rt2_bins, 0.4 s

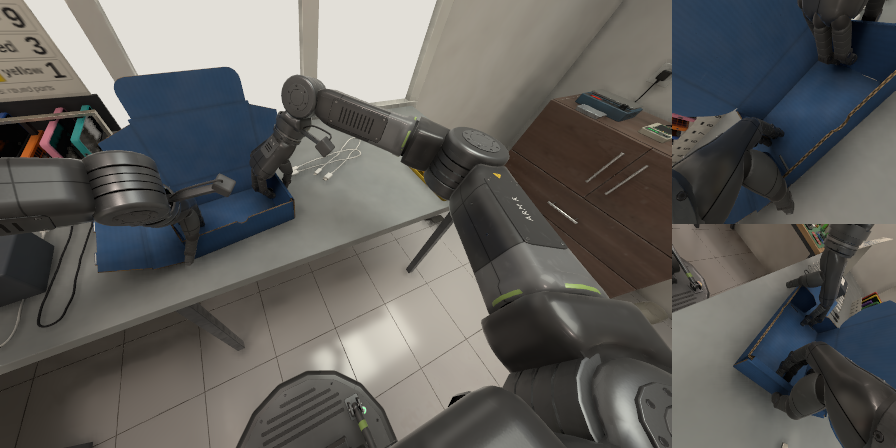R 605 -100 45, 16 -12 -98, -16 98 -15, 21, tips 15 29 124, 24 66 126, 7 65 125, -10 40 68, -21 39 59. L 525 91 26, -17 4 -99, -99 -1 17, 95, tips -2 4 121, 21 -103 125, 3 -110 124, -10 -100 123, -28 -103 103. Base. Head -24 40. Camera 186 -35 445, 53 -31 -79, -40 -91 10

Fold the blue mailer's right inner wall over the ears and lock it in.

0 127 130 128 100 122 124 201 128 128 128 128 128 128 128 128 128 128 128 127 128 128 128 128 128 128 128 128 128 12 127 128 128 128 128 128 128 128 128 128 128 128 128 128 128 128 128 128 128 128
